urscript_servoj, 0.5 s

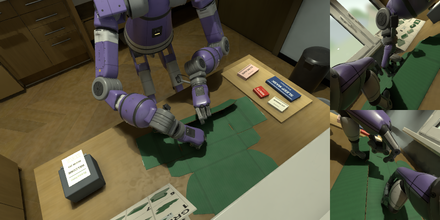R joints 69 25 -43 81 64 -65 -30, 555 -55 -5, -3 5 -100, 48 88 3, 0, tips 18 43 103, 20 54 104, 6 45 63, -10 43 56. L joints 43 20 -46 120 -17 -63 32, 501 8 53, 48 1 -88, -82 37 -44, 30, tips 14 -16 108, 15 -80 110, 6 -44 74, -10 -40 66. Torso joints 379. Base. Camera 881 -242 722, -59 16 -79, 37 93 -9
servoj([1.2111, 0.4368, -0.7556, 1.4191, 1.1145, -1.1304, -0.5311]) # right
rq_move(255) # right
set_thumb([0.018, 0.043, 0.103]) # right
set_index([0.020, 0.054, 0.104]) # right
set_middle([0.006, 0.045, 0.063]) # right
set_ring([-0.010, 0.043, 0.056]) # right
servoj([0.7538, 0.3513, -0.8106, 2.0978, -0.2907, -1.1002, 0.5521]) # left
rq_move(174) # left
set_thumb([0.014, -0.016, 0.108]) # left
set_index([0.015, -0.080, 0.110]) # left
set_middle([0.006, -0.044, 0.074]) # left
set_ring([-0.010, -0.040, 0.066]) # left
set_torso([0.379])
set_base([0.000, 0.000, 0.0000])

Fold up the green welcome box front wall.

servoj([1.2028, 0.4284, -0.7675, 1.3842, 1.1081, -1.1238, -0.5503]) # right
set_thumb([0.021, 0.059, 0.093]) # right
set_index([0.022, 0.038, 0.096]) # right
set_middle([0.006, 0.044, 0.063]) # right
servoj([0.7551, 0.3535, -0.8059, 2.0603, -0.2907, -1.0611, 0.5613]) # left
rq_move(157) # left
set_thumb([0.015, -0.011, 0.111]) # left
set_index([0.015, -0.081, 0.111]) # left
set_base([0.000, 0.000, 0.0001])
